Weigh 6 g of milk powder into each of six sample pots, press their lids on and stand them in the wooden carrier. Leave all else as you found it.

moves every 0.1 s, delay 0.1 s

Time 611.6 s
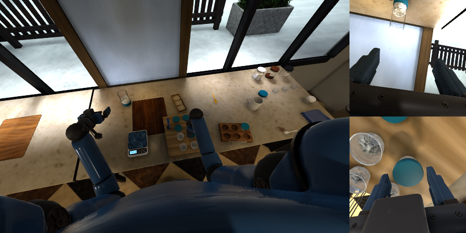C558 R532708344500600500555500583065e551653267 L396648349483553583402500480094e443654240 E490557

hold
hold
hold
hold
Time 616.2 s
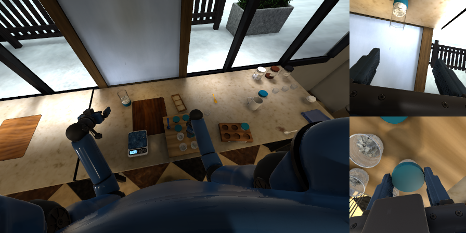C558 R532710345500600500555500583057e551653267 L396648349483553583402500480094e443654240 E490557

R523474506
R539489511
R547498513
R549500513
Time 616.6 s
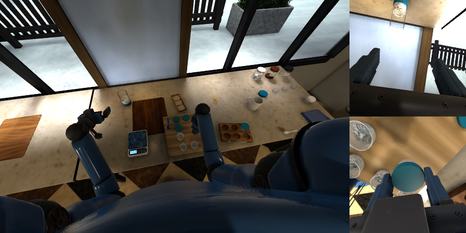C558 R542699347500600500555500583057e552653269 L396648349483553583402500480094e443654240 E490557

R549501512
R548500512
R548501512
R548500513
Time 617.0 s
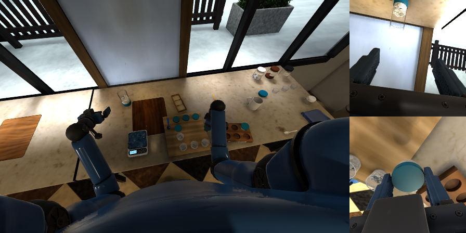C558 R560699352499600500555501583057e556652274 L396648349483553583402500480094e443654240 E490557

R548500513
R548501513
R548501513
R548500512
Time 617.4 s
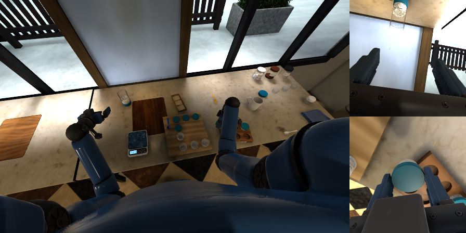C558 R584700359500600500555500583057e563649283 L396648349483553583402500480094e443654240 E490557

R547500512
R543500511
R532499508
R520499505
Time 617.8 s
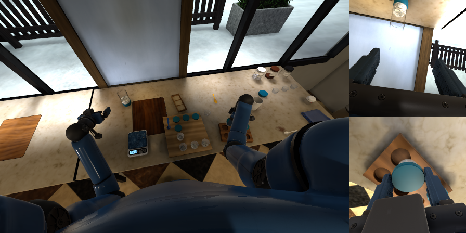C558 R605700365500600500555500583057e572643292 L396648349483553583402500480094e443654240 E490557

R509499503
hold
hold
R499500499
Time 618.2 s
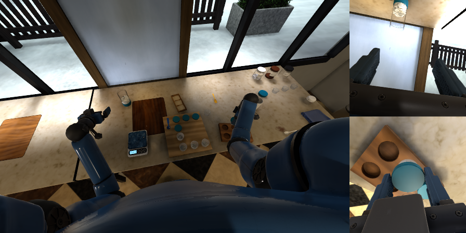C558 R610700367500600500555500583057e575641295 L396648349483553583402500480094e443654240 E490557

hold
hold
R505501497
R511503493
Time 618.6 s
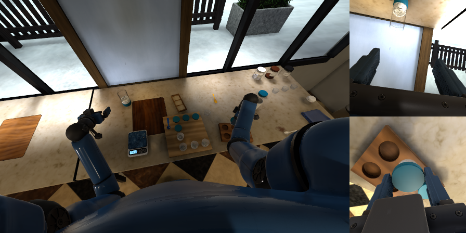C558 R610700367500600500555500583057e575641294 L396648349483553583402500480094e443654240 E490557

R514510490
R514516490
R509519494
R502519498
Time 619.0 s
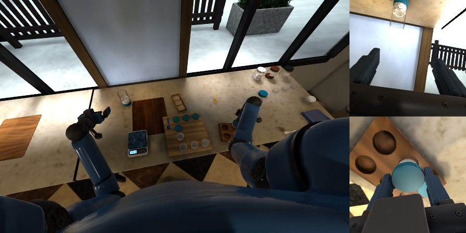C558 R616704363500600500555500583057e577641293 L396648349483553583402500480094e443654240 E490557

R500516500
R500512500
R500510500
R500509500
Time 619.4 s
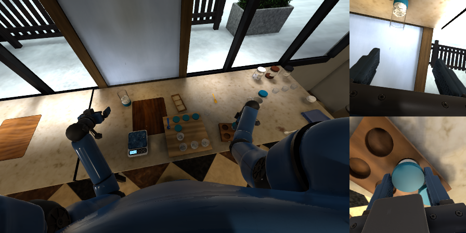C558 R616711362500600500555500583057e578641293 L396648349483553583402500480094e443654240 E490557

hold
R500501500
hold
hold
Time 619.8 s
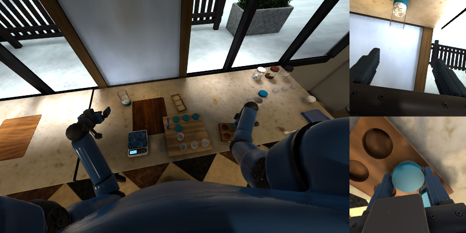C558 R616714363500600500555500583057e578641294 L396648349483553583402500480094e443654240 E490557

R500501500500500500511
hold
hold
hold
R500496500
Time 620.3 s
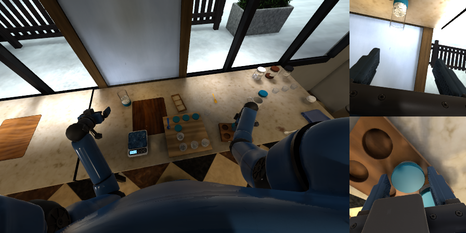C558 R616714363500600500555500583068e578641294 L396648349483553583402500480094e443654240 E490557

R500489500
R496480501
R489472502
R477476505
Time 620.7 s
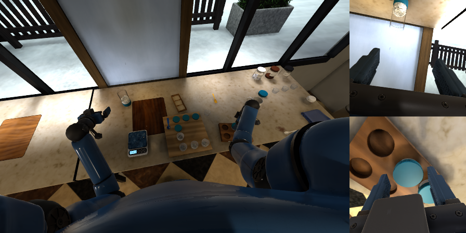C558 R616709363500600500555500583068e577641293 L396648349483553583402500480094e443654240 E490557

R462489509
R453499512
R451502512
R452501512
